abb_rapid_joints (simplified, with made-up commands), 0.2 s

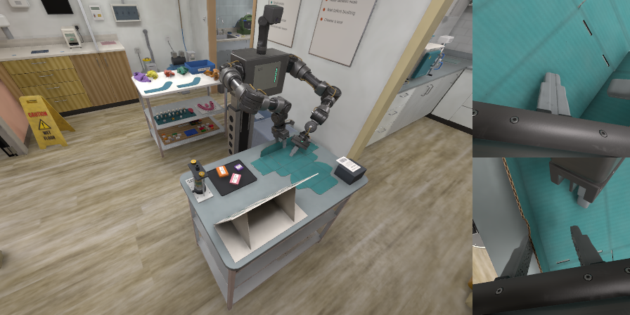R joints 92 19 -111 118 -60 -15 95, 442 -80 892, 11 20 -97, 99 -1 11, 55. L joints 71 15 -95 86 -47 -4 104, 514 -39 839, 1 -56 -83, -77 -53 35, 0. Torso joints 761. Base. Camera 1120 -905 1659, -61 43 -66, 54 84 4
T_ROB_R: MoveAbsJ [92.1,18.7,-110.9,117.6,-60.2,-15.2,94.9], v10, fine, tool0;
T_ROB_R: g_MoveTo 55.1;
T_ROB_L: MoveAbsJ [71.4,15.5,-94.7,86.2,-46.7,-3.9,103.5], v10, fine, tool0;
T_ROB_L: g_MoveTo 0.0;
Set_torso [761.0];
Set_base [0.0,0.0,0.0];

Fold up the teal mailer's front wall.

T_ROB_R: MoveAbsJ [88.7,23.8,-110.2,118.7,-55.1,-17.2,88.9], v150, fine, tool0;
T_ROB_R: g_MoveTo 20.1;
T_ROB_L: MoveAbsJ [71.2,15.2,-95.0,85.6,-47.0,-3.5,103.5], v20, fine, tool0;
T_ROB_L: g_MoveTo 0.1;
